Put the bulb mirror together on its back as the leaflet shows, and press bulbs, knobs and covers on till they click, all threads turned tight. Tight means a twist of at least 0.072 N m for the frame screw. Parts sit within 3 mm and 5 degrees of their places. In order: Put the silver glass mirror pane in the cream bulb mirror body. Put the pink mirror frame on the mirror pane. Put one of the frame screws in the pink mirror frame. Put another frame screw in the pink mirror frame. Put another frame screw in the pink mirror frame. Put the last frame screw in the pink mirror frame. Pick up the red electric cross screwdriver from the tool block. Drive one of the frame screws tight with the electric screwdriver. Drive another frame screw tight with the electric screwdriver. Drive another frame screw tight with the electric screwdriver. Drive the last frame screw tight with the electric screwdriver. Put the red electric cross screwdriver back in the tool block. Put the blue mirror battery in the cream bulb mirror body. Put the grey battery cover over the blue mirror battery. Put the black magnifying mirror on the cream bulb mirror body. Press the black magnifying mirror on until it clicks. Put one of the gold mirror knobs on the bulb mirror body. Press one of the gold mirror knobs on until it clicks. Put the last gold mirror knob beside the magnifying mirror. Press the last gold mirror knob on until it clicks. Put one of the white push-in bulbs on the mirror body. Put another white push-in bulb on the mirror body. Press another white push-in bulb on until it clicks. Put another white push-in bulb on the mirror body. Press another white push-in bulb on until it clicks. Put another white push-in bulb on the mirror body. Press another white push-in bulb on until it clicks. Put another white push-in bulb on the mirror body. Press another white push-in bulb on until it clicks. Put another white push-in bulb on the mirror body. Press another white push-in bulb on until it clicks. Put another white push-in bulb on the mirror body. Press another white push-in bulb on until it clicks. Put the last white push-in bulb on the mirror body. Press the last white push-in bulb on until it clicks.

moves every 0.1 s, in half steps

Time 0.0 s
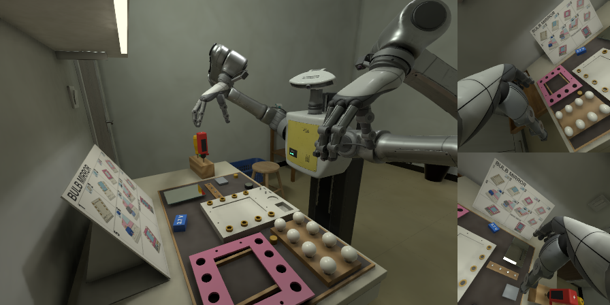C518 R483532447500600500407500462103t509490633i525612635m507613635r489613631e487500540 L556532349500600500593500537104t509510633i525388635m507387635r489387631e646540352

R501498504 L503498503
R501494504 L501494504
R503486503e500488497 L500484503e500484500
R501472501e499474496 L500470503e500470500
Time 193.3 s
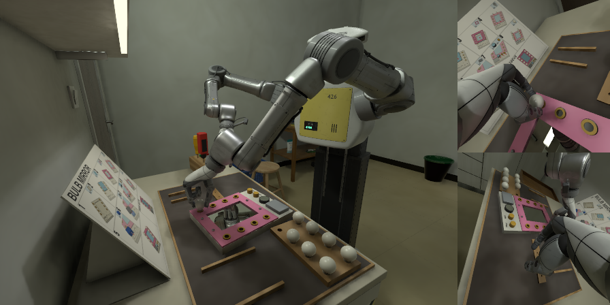C518 R498579463500600500493500400017t515527635i516574635m507547580r489544571e483485560 L471593402500600500600500493014t515471634i516429635m507451568r489454561e564487387

L500520500t504459482i507538482
L500520500t504460483i507537483
L501516501t502477493i504522493
L501506501t500498500i500502500
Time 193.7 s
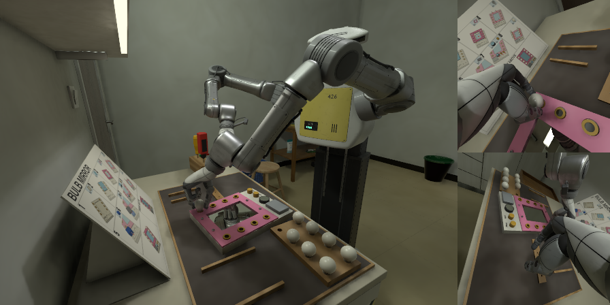C518 R497579463500600500493500400017t515527635i516574635m507547580r489544571e483485560 L471595402500600500600500493013t515470634i517430635m507451568r489454560e563489387

L503496503t500501500i499499500
Lt500502500
Lt500501500i500498500
Li500499500
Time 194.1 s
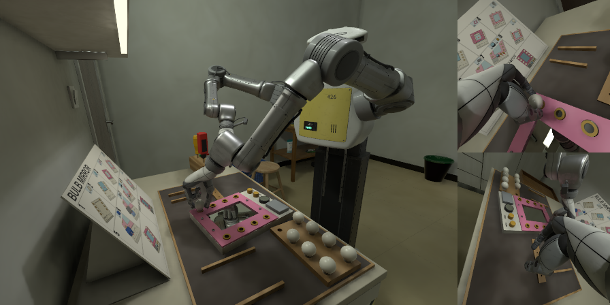C518 R497579463500600500493500400017t515527635i516574635m507547580r489544571e483485560 L471594402500600500600500493018t515474634i516427635m507451568r489454560e564488387

Lt499503500i500496500
Lt500504499
hold
L503484500t500501500m500501505r500502505
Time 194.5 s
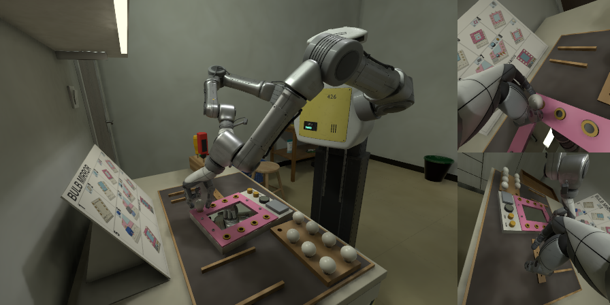C518 R497579463500600500493500400017t515527635i516574635m507547580r489544571e483485560 L471594402500600500600500493023t514477633i516423635m507451568r489454560e564488387

L503456500m500501506r500501506
L520440495t500500501i500498500m500500506r500501506
L556452489500502500500m499500507r500501506
L587472482m499500506r500501505
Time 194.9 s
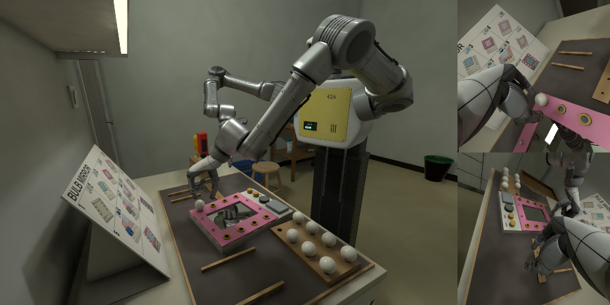C518 R497579463500600500493500400017t515527635i516574635m507547580r489544571e483485560 L475585402500600500600500493024t514477634i516422635m507452575r489456567e568479385

L603488478500504500500m500500502
L607496477501506499500m500500502r500500502
L608500478501506499500m500500502
L607500479501506499500m500500502e573492443
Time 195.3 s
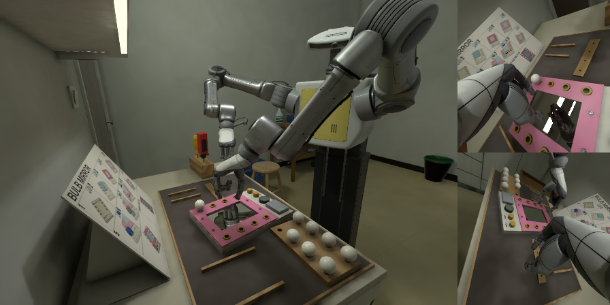C518 R497579462500600500493500400017t515527635i516574635m507547580r489544571e483485560 L496583397499600500599501489024t514477634i516421635m507453579r489456571e584476369

L608500478500506497500m500500501e574492450
L610500477500506497500m500500501e578494452
L611502478501506499500e582500453
L608502478501506499500e585500456
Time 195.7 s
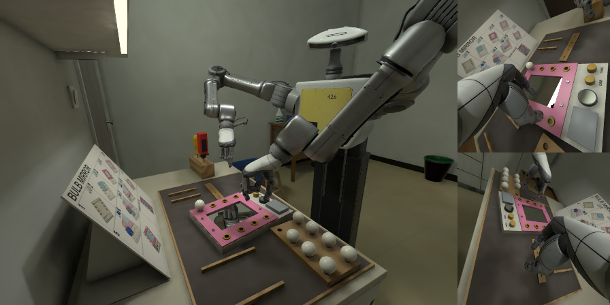C518 R497579463500600500493500400017t515527635i516574635m507547580r489544571e483485560 L518583393499600500599501485024t514477634i516421635m507453580r489456571e602475358

Re497508497 L608502478500506497500
L608504478500506497500
L608510478500506497500
L593516482
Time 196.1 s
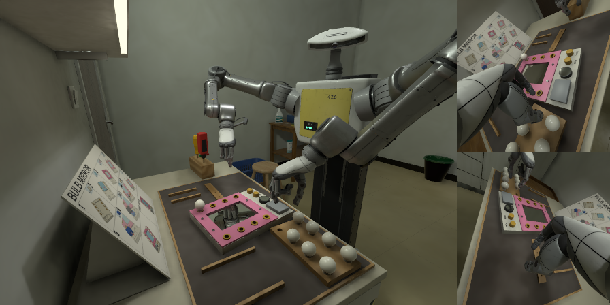C518 R497579463500600500493500400017t515527635i516574635m507547580r489544571e483486561 L542584388499600499598501481024t514477634i516421635m507453580r489456571e622476350

L566524485501502499500
L536526491501502499500
L514516498
hold
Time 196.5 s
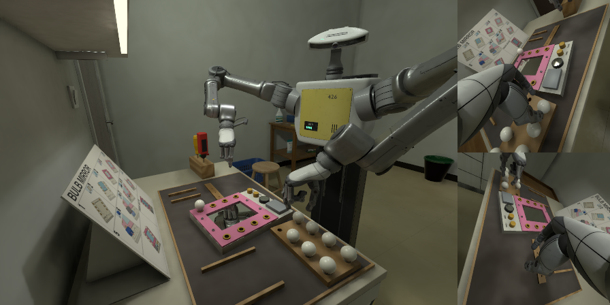C518 R497579462500600500493500400017t515527635i516574635m507547580r489544571e483486561 L548588386499600500598501480024t514477634i516421635m507453580r489456571e630481347

hold
hold
hold
L503522500
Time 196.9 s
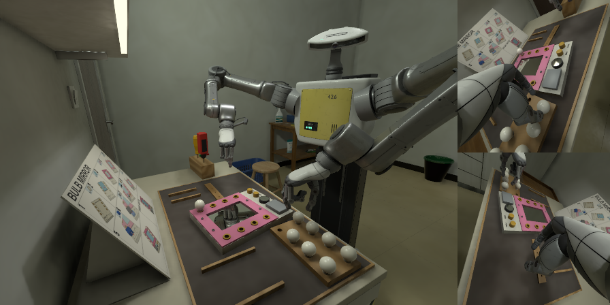C518 R497579463500600500493500400017t515527635i516574635m507547580r489544571e483486561 L548588387500600500598500480024t514477634i516421635m507453580r489456571e630480347

L503544500
L503546500
L503530500
L501514501500500500500
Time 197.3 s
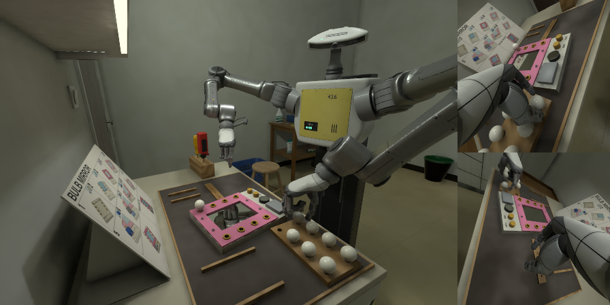C518 R497579462500600500493500400017t515527635i516574635m507547580r489544571e483486561 L548597386500600500598500480024t514477634i516421635m507453580r489456571e628488345

hold
hold
L503498500t500498500i500502500
Lt501494500i500505500
Li500505500
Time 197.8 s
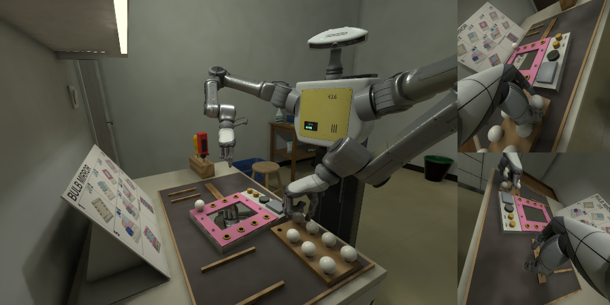C518 R497579463500600500493500400017t515527635i516574635m507547580r489544571e483486561 L548597387500600500598500480021t514475634i516422635m507453580r489456571e628489345

Lt501495500i500505500
Lt500497499
Lt501486496i502515496m500500498r500500498
L501496501t502475492i504525492m500500496r500500497
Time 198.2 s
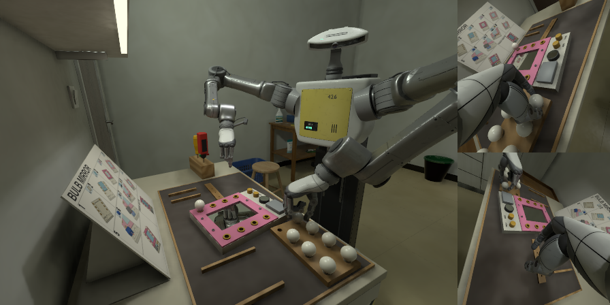C518 R497579463500600500493500400017t515527635i516574635m507547580r489544571e483486561 L548597387500600500598500480016t515471634i516426636m507453580r489456571e628489345

L501486501t502474491i504527490r500500497
L501474501t502474491m500500497r500500497
L501462501t502474491m500500497r500500497
L501456501t502474492m500500497r500500497
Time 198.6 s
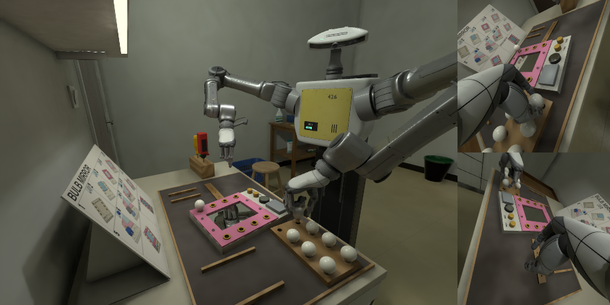C518 R497579462500600500493500400017t515527635i516574635m507547580r489544571e483486561 L548594386500600500598500480014t515470634i516427635m507453576r489456567e629485346

L493452504t502475492i504524492m500500497r500500497
L478454509t502477493i504523493m500500497r500499497
L447466519500502500500t502479494i504521494m500500497r500499497e438462528
L418478530500504500500t501481494i503519494m500500497r500499497e413474530
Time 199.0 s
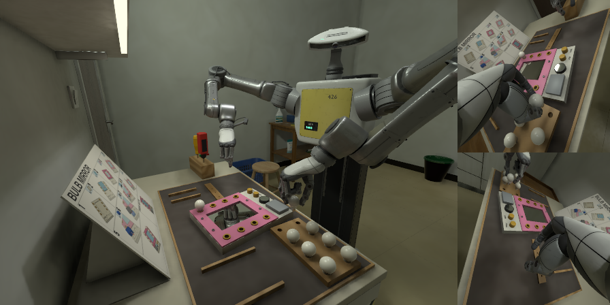C518 R498579463500600500493500400017t515527635i516574635m507547580r489544571e483485561 L543584388500600500598500480014t515470634i517427635m507453571r489455563e625476350

L404490535500506500500t501482495i502518495m500500497r500499498
L400494536500506500500t501483495i502517495m500499498r500499498
L401498535499506501500t501482495m500499498r500498499
L403498536499506501500t501482495m500499499
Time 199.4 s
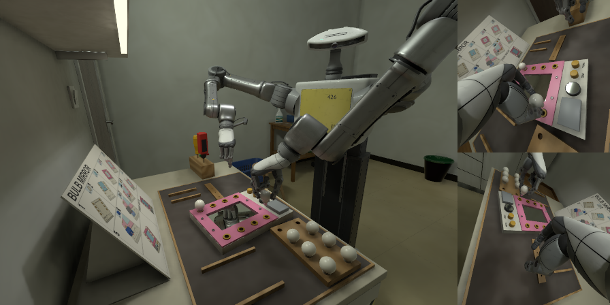C518 R497579463500600500493500400017t515527635i516574635m507547580r489544571e483486561 L525583394501600500597499476014t515470634i517427635m507452568r489454561e604474357

L403498536500506503500t501482495i502518495
L401498535500506503500t501481495i502519495
L401498535500506503500t501481495
L401498535500506503500t501481495
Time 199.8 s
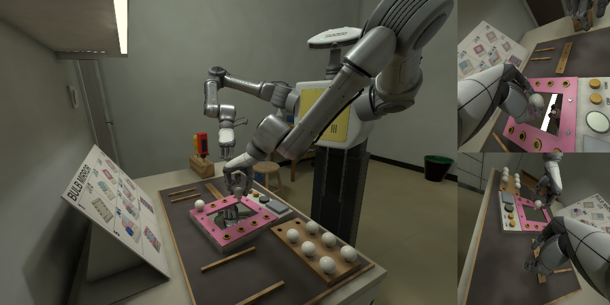C518 R497579463500600500493500400017t515527635i516574635m507547580r489544571e483485561 L501583403501600500596499471015t515471634i516427635m507452568r489453560e586476368

L403504534500506503500t501482495i502517495
L407512532t501484496i502516496
L433524525500502503500t501485496i502515496
L463528513500502503500t501486496i503514496
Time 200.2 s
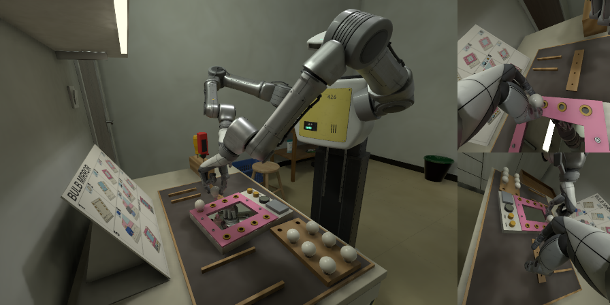C518 R497579463500600500493500400017t515527635i516574635m507547580r489544571e483485561 L483586410501600500595499468015t515471634i516427635m507452568r489453560e572480380

L486520502t500487497i502513497
Lt500487497
Lt501485496i502514496
Lt501484496
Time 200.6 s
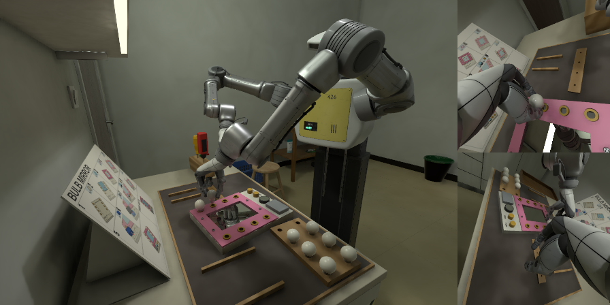C518 R497579463500600500493500400017t515527635i516574635m507547580r489544571e483485561 L481588410500600500595500467015t515471634i516427635m507452568r489453560e570484380

Lt501485496
L506502497t501484496
L507506496t501482495i502516495
L506506497t501481495i502517495
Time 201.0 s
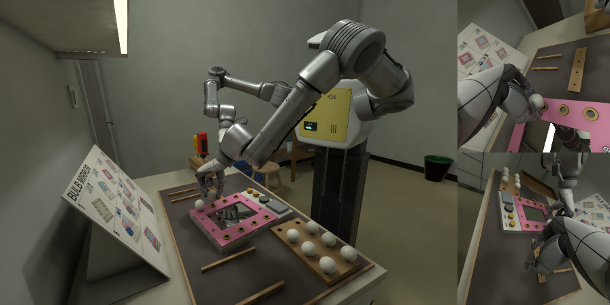C518 R497579463500600500493500400017t515527635i516574635m507547580r489544571e483485561 L481589410500600500595500467015t515471634i517428635m507452568r489453560e570485379

L504504499t501481495
L503506500t501480494i502518495
L503508500t501481494
L503510500t501481494i502517495
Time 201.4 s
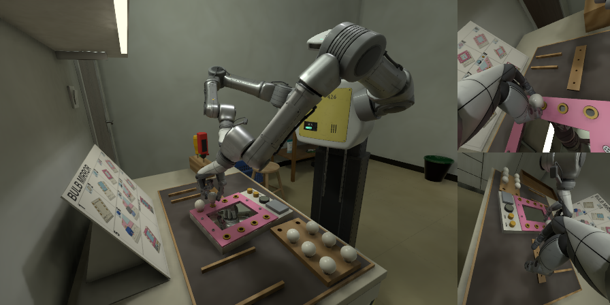C518 R497579463500600500493500400017t515527635i516574635m507547580r489544571e483485561 L481591410500600500595500467015t515471634i516427635m507452568r489453560e570486379

L503510500t501482495
L503508500t501482495
Lt501482495
Lt501482495
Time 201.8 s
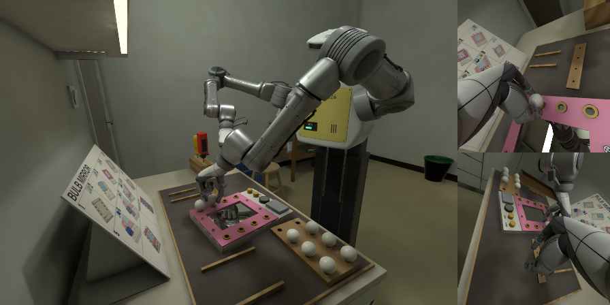C518 R497579463500600500493500400017t515527635i516574635m507547580r489544571e483485561 L481593409500600500595500467015t515471634i516427635m507452568r489453560e570488378

Lt501482495
Lt501482495
Lt502473491i505526491m500500501r500501501
Lt504460483i507538482
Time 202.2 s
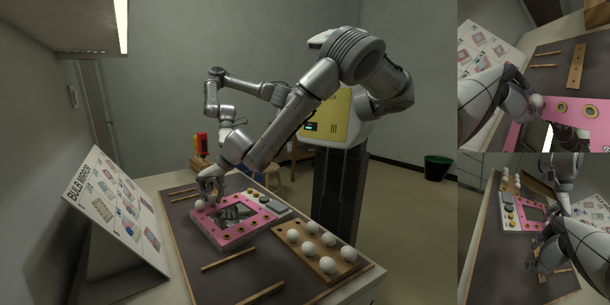C518 R497579463500600500493500400017t515527635i516574635m507547580r489544571e483485561 L481593409500600500595500467014t515470634i517428635m507452568r489454561e570488378

L503502500t504460482i507539481
L503506500t505459482i506540481r500500499
L503510500t504465483m500500499
L503512500t502476488i504521490
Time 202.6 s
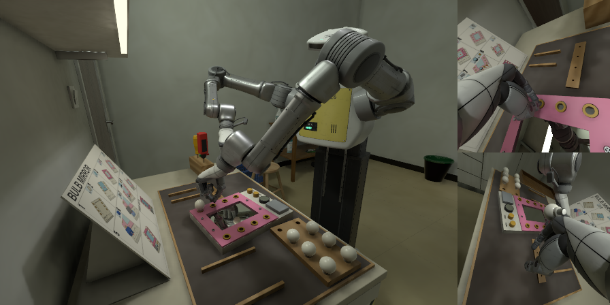C518 R497579463500600500493500400017t515527635i516574635m507547580r489544571e483485561 L481595409500600500595500467000t518455630i519445630m507452568r489454560e570489378

L503510500t497512505i497485506m500501508r500502508
Lt498512504i498487505m500501512r500503511
L504500499t499497499i500499500m500501509r500502508
L503498500t502477490i504522490m500500501r500499500
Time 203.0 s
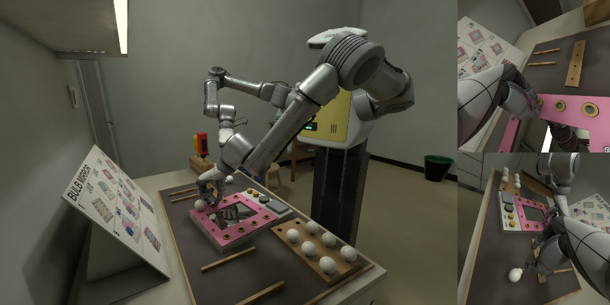C518 R497579463500600500493500400017t515527635i516574635m507547580r489544571e483485561 L481596409500600500595500467002t517462633i517435634m507453578r489457570e570491378

Lt504464481i507535481m500500497r500500497
Lt502473485i505525486m500500497r500500497
Lt497513504i498489504m499500504r500501504
Lt497514504m500501504
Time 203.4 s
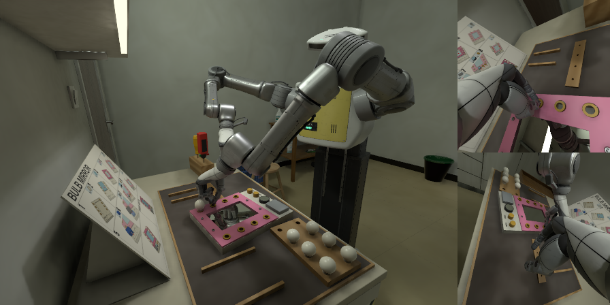C518 R497579463500600500493500400017t515527635i516574635m507547580r489544571e483485561 L481596409500600500595500467000t518456631i518441633m507453578r489457569e569491378

Lt497516504i498487504
Lt498512501i499489502m500500501
Lt498510500i499489501
Lt499508500i500491500
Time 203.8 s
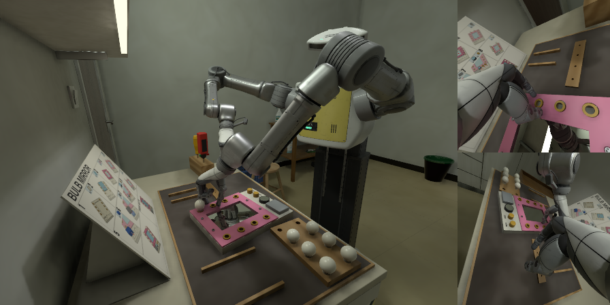C518 R497579463500600500493500400017t515527635i516574635m507547580r489544571e483485561 L481596409500600500595500467017t515473634i516425636m507453580r489457571e569491378

hold
hold
L503492500
L503468500
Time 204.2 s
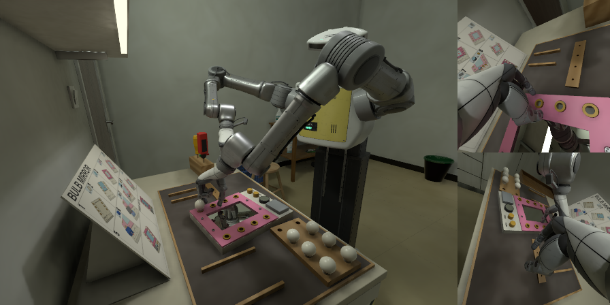C518 R497579463500600500493500400017t515527635i516574635m507547580r489544571e483485561 L481596410500600500595500467022t514476634i517421636m507453580r489457571e569490378

L499444501501500501500
L481442509504500510500i499501500
L465462519505500517500
L473490515504500513500t500499500
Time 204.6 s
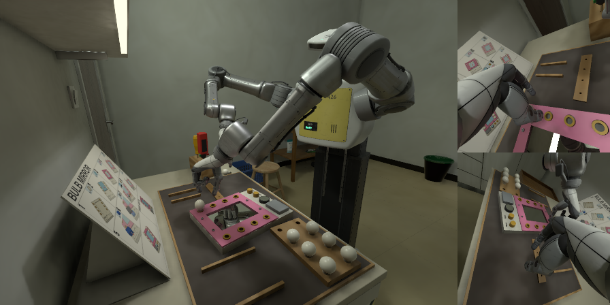C518 R497579463500600500493500400017t515527635i516574635m507547580r489544571e483485561 L476585412492600502594508468022t514476634i516422636m507453580r489457571e571487377

L489510505
L501520501
L504518502
L504510502
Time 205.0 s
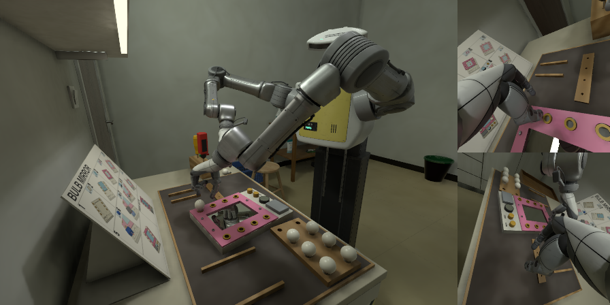C518 R497579463500600500493500400017t515527635i516574635m507547580r489544571e483485561 L475589412492600503594509468021t514475634i516422636m507453580r489457571e571492376

L503502500
hold
hold
L503502500
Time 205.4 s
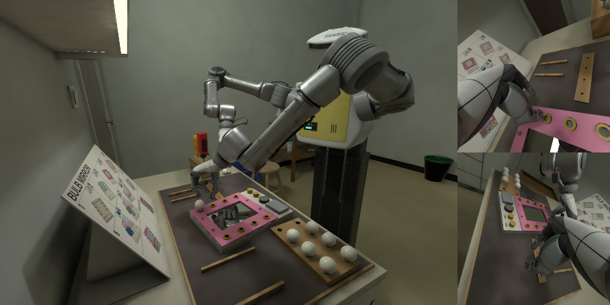C518 R497579463500600500493500400017t515527635i516574635m507547580r489544571e483485561 L475590412492600503594509468021t514475634i516422636m507453580r489457571e571492376

L503506500
hold
hold
L504498499
hold
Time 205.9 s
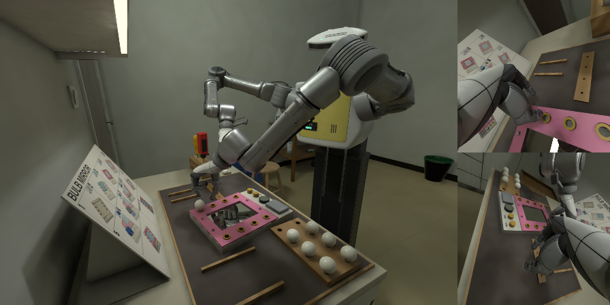C518 R497579463500600500493500400017t515527635i516574635m507547580r489544571e483485561 L475591412492600503594509468021t514475634i516422636m507453580r489457571e570493375

hold
hold
L503502500
L503506500
hold
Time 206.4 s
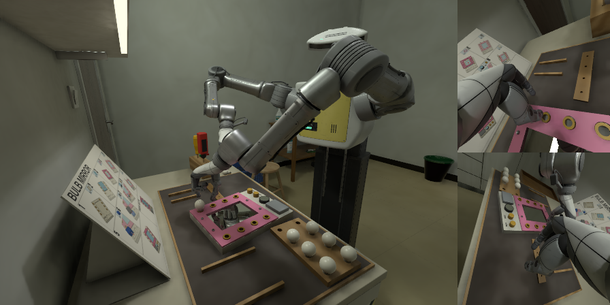C518 R497579463500600500493500400017t515527635i516574635m507547580r489544571e483485561 L475591412492600503594509468021t514475634i516422636m507453580r489457571e570494375

L503500500
hold
hold
L503502500
L503504500
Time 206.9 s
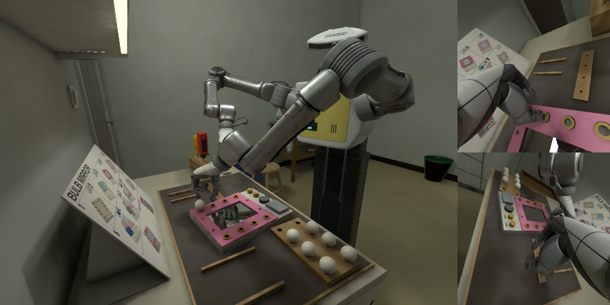C518 R497579463500600500493500400017t515527635i516574635m507547580r489544571e483485561 L475592412492600503594509468021t514475634i516422636m507453580r489457572e570495375

L503504500
hold
hold
hold
R503500503501508501500t500497500i500503500 L503460500t499502500i500498500
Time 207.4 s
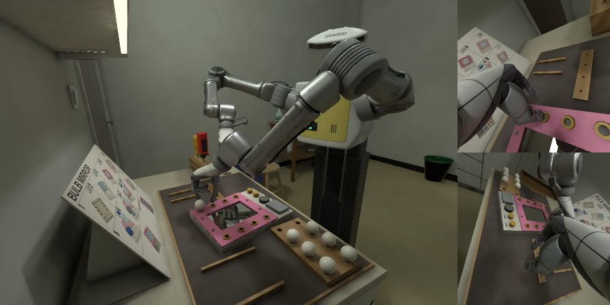C518 R497579463500600500493500400017t515527635i516574635m507547580r489544571e483485561 L475593412492600503594509468021t514475634i516422636m507453580r489457571e570495375

R503502509503518500500t499496500i500505500 L509430495
R502502514504528502500 L538440476
R501502518507534502500 L569478454
R498502516507538502500 L585496439500500497500
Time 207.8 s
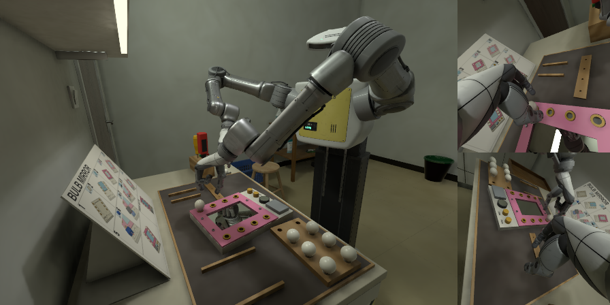C518 R497580466500600503475503403023t514523635i517578635m507547580r489544571e483485561 L482583408491600502594509468024t514477634i516420636m507453580r489457572e578486371

R498504516508538503500 L588502436499500496500
R498506518507538504500 L585500439499500496500
R498504521507538504500 L585500442500500494500
R498504521506538503500 L588500439500502494500
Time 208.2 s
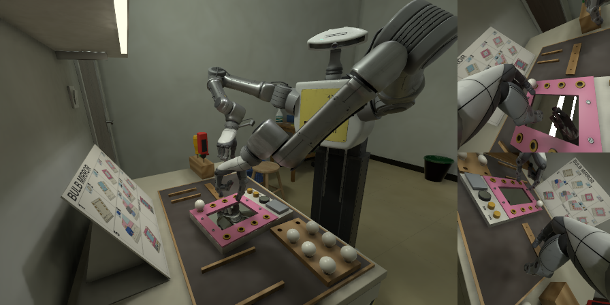C518 R496581469500600506453506412023t514523635i517579635m507547580r489544571e483486560 L497583397493600502594507468024t514477634i516420636m507453580r489457572e592483360

R498504518507538502500e490498471 L588500439497502494500
R498504518508538503500 L588500436497500494500
R498504518508538503500 L587500438
R499506520508538503500 L587502438500500494500
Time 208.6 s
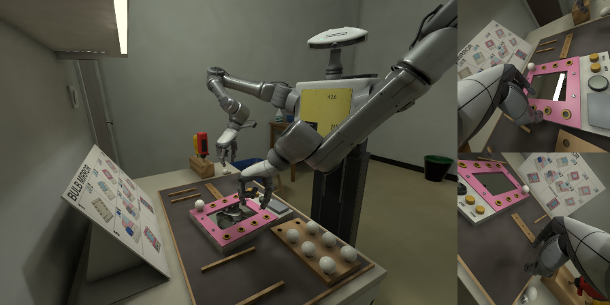C518 R495582474502599511428509431023t514523635i517579635m507547580r489544571e481486555 L517583382496600501595504468024t514477634i516420636m507453580r489457572e608480353

R499506520508538503500 L587502441
R497506520507538502500 L587506441497500494500
R497506520507538502500 L583514442497500494500
R498504521508538503500 L561522457
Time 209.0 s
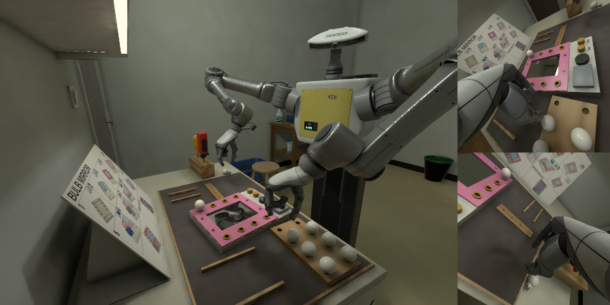C518 R494584477504599514414510450023t514523635i517579635m507547580r489544571e479488550 L532584372498600500595502468024t514477634i516420636m507453580r489457572e624479349

R498506521510538502500 L538528476
R497506520508538500500e491504462 L517520489
R495506521507538502500
R496506523507538502500
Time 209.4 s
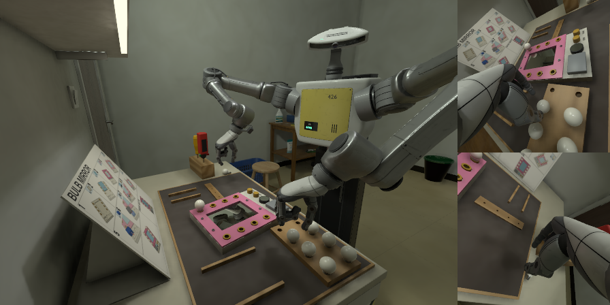C518 R493585482507598518403511479023t514523635i517579635m507547580r489544571e477489544 L539589366500600500595500468024t514477634i516420636m507453580r489457572e628482347

R498506521507538502500
R497506520507538502500
R497506520508538503500
R497506520508538503500
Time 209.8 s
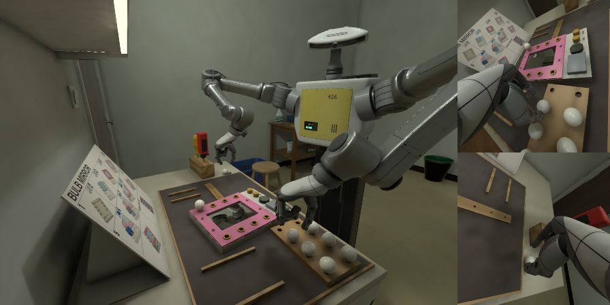C518 R492586486512597519401510507023t514523635i517579635m507547580r489544571e476491540 L539588367500600500595500468024t514477634i516420636m507453580r489457572e628481347

R497506520507538502500
R496506523507538502500
R496508523507538502500
R497508520507538502500e496510484
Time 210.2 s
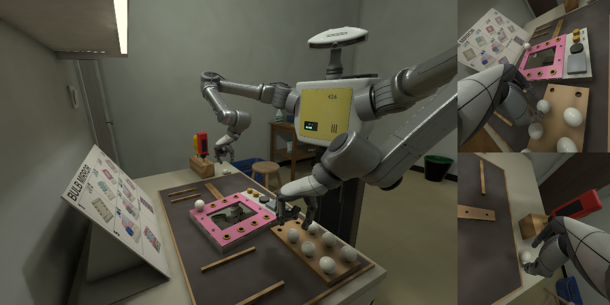C518 R491588490515597520405508531023t514523635i517579635m507547580r489544571e475494538 L539588367500600500595500468024t514477634i516420636m507453580r489457572e628481347

R495508518507536502500
R495508518507536502500
R497510520506538500500
R497510520506538500500
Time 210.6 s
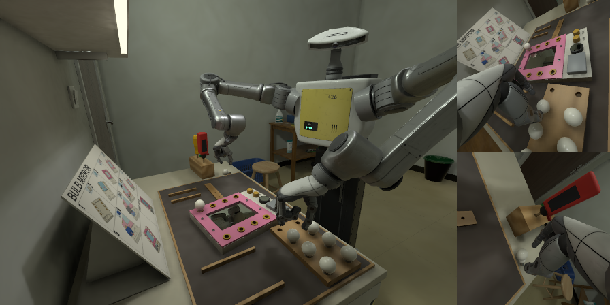C518 R490590494521596519419505559023t514523635i517579635m507547580r489544571e474496537 L539588367500600500595500468024t514477634i516420636m507453580r489457572e628481347

R497512520507538502500
R498516516507538502500
R498516513507536502500
R500514508504530502500
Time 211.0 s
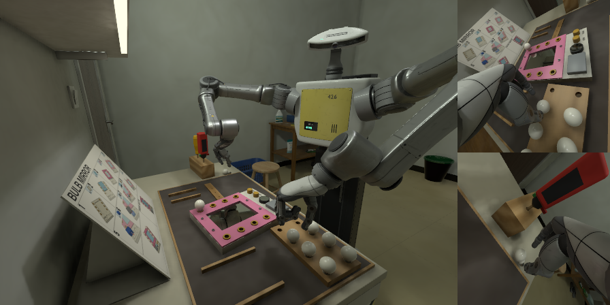C518 R490593497524595518436502577023t514523635i517579635m507547580r489544571e473500537 L539588367500600500595500468024t514477634i516420636m507453580r489457572e628481347

R501510504503520500500
R501504501501510501500
hold
R501498501500500500500
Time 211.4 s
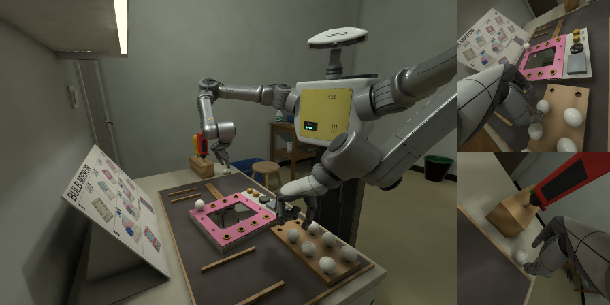C518 R489595497526595517446500584023t514523635i517579635m507547580r489544571e473502537 L539588367500600500595500468024t514477634i516420636m507453580r489457572e628481347

hold
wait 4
L500498503
hold
hold
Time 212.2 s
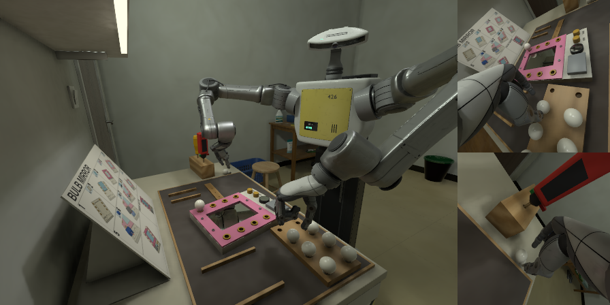C518 R489595497526595517446500584023t514523635i517579635m507547580r489544571e473502537 L538588367500600500595500468024t514477634i516420636m507453580r489457572e627481347

hold
R497512503493506496500t500499500
R493526504486512491500
R494534505488510493500
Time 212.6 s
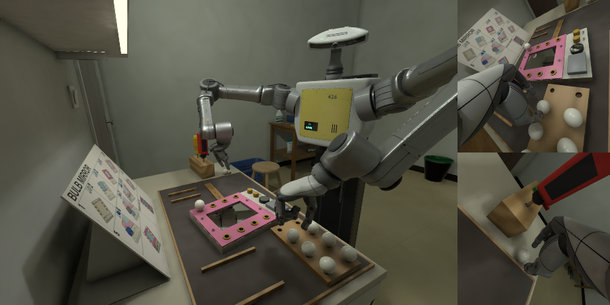C518 R489597497530595512449505586024t514523635i517579635m507547580r489544571e473503540 L538588367500600500595500468024t514477634i516420636m507453580r489457572e627481347

R498532504
R501526501
R503518500
R503510500
